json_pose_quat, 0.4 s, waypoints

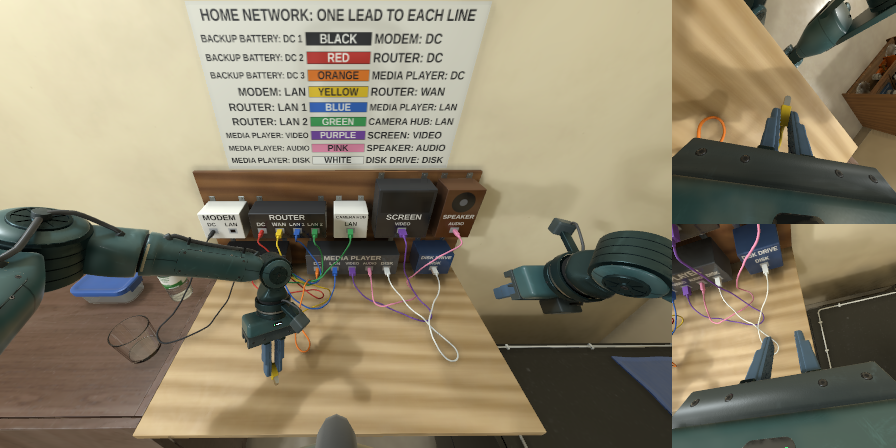R 422 -342 217, 51 0 -86, 0 -100 0, 30. L 355 132 68, -45 4 -89, -51 81 29, 12. Base. Head 0 34. Camera 118 0 588, 83 0 -56, 0 -100 0
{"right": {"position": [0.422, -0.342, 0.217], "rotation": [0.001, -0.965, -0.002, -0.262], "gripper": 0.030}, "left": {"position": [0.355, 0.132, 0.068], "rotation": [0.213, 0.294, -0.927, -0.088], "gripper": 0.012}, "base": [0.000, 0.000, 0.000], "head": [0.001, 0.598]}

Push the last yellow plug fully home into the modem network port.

{"left": {"position": [0.371, 0.169, 0.100], "rotation": [0.250, 0.479, -0.827, -0.153], "gripper": 0.000}}
